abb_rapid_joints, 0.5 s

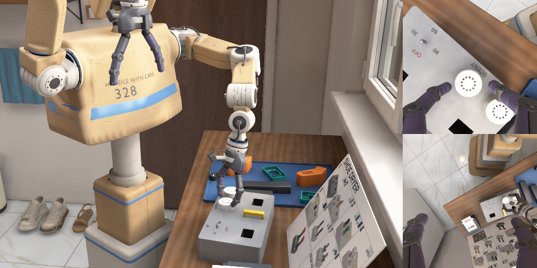R joints 164 4 -144 80 -85 77 40, 342 -226 1364, 0 0 -100, 0 100 0, 126, tips 0 -74 146, 0 74 147. L joints 88 -1 -105 65 -65 11 136, 416 25 947, -6 -21 -98, -93 38 -3, 57, tips 0 37 146, 0 -36 146. Torso joints 605. Base. Camera 1117 -924 1626, -60 71 -38, 77 64 -1
T_ROB_R: MoveAbsJ [163.8,3.5,-143.5,79.5,-85.0,77.5,39.9], vmax, fine, tool0;
T_ROB_R: g_MoveTo 126.1;
T_ROB_R: Set_thumb [0.0,-74.4,146.1];
T_ROB_R: Set_index [0.0,73.6,146.7];
T_ROB_L: MoveAbsJ [87.6,-0.9,-105.3,65.2,-64.8,11.3,136.1], vmax, fine, tool0;
T_ROB_L: g_MoveTo 57.0;
T_ROB_L: Set_thumb [0.0,37.1,146.2];
T_ROB_L: Set_index [0.0,-36.5,146.4];
Set_torso [604.5];
Set_base [0.0,0.0,0.0];

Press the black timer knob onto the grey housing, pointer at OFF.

T_ROB_L: MoveAbsJ [94.1,12.2,-107.3,88.0,-62.1,12.9,110.0], vmax, fine, tool0;
T_ROB_L: g_MoveTo 47.2;
T_ROB_L: Set_thumb [0.0,32.2,146.2];
T_ROB_L: Set_index [0.0,-32.4,147.1];
Set_base [0.3,-0.1,0.0];
